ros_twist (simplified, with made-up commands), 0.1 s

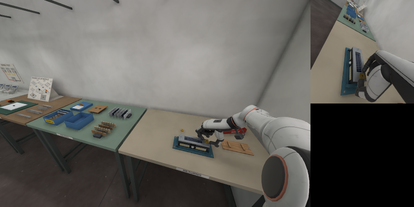R 555 -77 64, 4 2 -100, 58 81 4, 15, tips 24 41 154, 24 93 157, 9 62 105, -14 57 94, -31 56 85. Base. Camera 31 170 576, 88 14 -45, 15 -99 0

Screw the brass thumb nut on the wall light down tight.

twist: {linear: {x: 0.000, y: 0.005, z: 0.001}, angular: {x: -0.01, y: 0.01, z: 1.84}}
gripper: {position: 0.015}
thumb: {thumb_x: 0.000, thumb_y: 0.000, thumb_z: 0.000}
index: {index_x: 0.000, index_y: 0.000, index_z: 0.000}
middle: {middle_x: 0.000, middle_y: 0.000, middle_z: 0.000}
ring: {ring_x: 0.000, ring_y: 0.000, ring_z: 0.000}
little: {little_x: 0.000, little_y: 0.000, little_z: 0.000}
cmd_vel: {linear: {x: 0.000, y: 0.000}, angular: {z: 0.00}}
